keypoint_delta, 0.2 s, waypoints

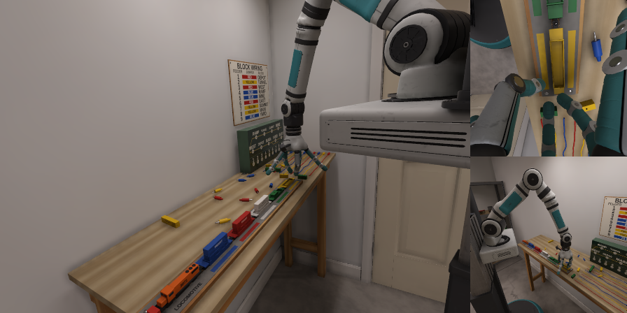R 216 308 925, 0 100 0, 2 0 100, 26, tips 0 -21 147, 111 -36 131, 12 17 147, -12 17 147, -110 -35 132. Base. Camera 370, -2 24 97, 100 9 0

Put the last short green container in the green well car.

R531504540487499506511499493t500500500i502499498m500500500r500500500l497499497 B500500500
